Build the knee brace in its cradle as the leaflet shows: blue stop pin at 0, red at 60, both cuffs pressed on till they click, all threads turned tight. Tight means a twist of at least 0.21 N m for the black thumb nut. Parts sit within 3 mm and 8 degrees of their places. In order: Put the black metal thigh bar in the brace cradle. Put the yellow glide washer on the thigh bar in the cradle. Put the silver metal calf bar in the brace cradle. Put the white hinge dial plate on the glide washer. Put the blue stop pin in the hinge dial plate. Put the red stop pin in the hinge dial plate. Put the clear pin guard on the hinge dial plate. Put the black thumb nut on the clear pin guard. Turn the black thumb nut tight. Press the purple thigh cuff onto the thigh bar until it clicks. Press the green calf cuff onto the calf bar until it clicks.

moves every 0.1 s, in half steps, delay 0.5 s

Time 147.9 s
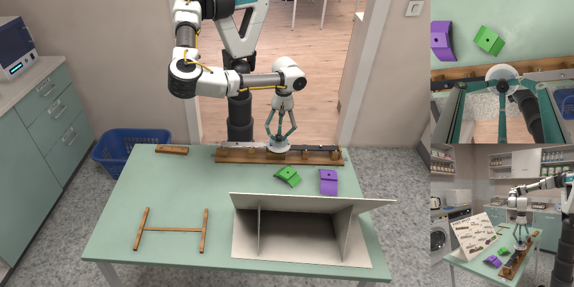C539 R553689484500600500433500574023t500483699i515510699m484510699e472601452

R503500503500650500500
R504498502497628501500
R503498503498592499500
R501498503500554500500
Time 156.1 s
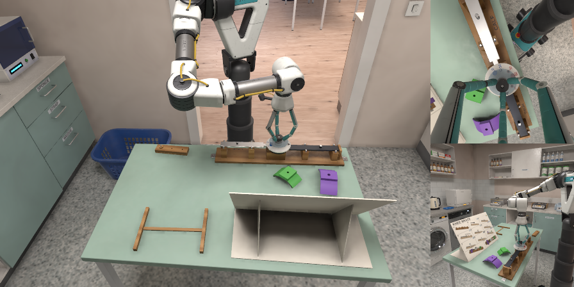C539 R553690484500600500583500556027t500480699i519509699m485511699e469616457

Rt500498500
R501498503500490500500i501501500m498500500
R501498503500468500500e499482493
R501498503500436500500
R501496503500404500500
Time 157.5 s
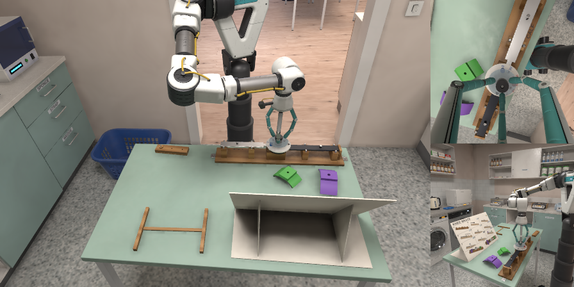C539 R553690484500600500526500596038t500475700i522512699m478513700e470609454

Rt500504500i496498500m504498500
R499498502500498500500t500501499i496498500m501500499
Rt500506498i494497498m507496497
Rt500514495i485491494m517490493
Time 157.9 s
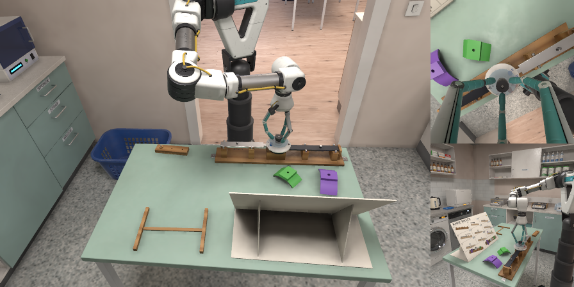C539 R553689484500600500456500590035t500476700i521512699m479512700e471604453

Rt500517495i483490493m520489493
R501498503500508500500t500516495m520489493
R501498503500520500500
R500498504500532500500
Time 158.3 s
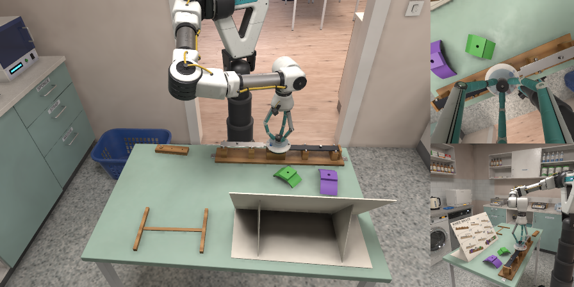C539 R553689484499600499448500585027t500481700i518510700m482510700e472603452

R500498504500538500500i483491494
R500498504500540500500i482492494
R500498504500542500500i481494493m518487493
R501498503500542500500t500517494i477494492m519485492
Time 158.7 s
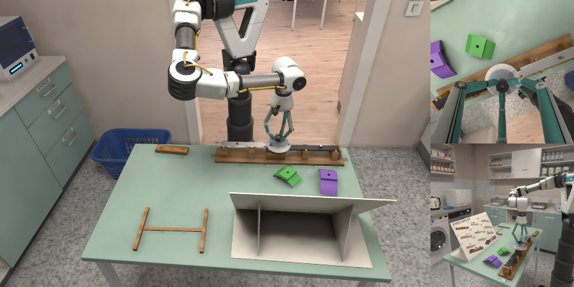C539 R553689484500600500448500586024t500482699i516509699m483509699e472603452

R501498503500542500500t500519494i474493491m520482491
R501498503500540500500t500521492i472492489m522480489
R500498504500540500500i471493489m521479489
R500498504500538500500t500520493m521478489
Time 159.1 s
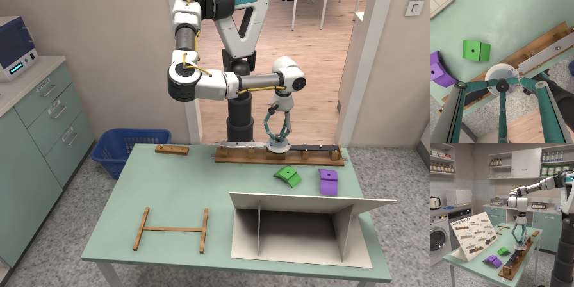C539 R553689484500600500465500594024t500482699i518507699m485511699e471605453

R500498504499538502500m520477489
R500498504499538502500i470494489m520476489e497504501
R501498503500536500500
R501498503498536499500i470496489m519475489
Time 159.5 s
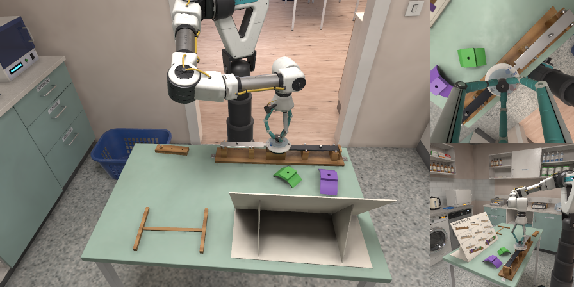C539 R553690484500600500486500599023t500483699i518506699m486512699e471607453

R500498504498534499500
R500498504500532500500
R500498504500530500500i469497489m519474489
R501498503500530500500
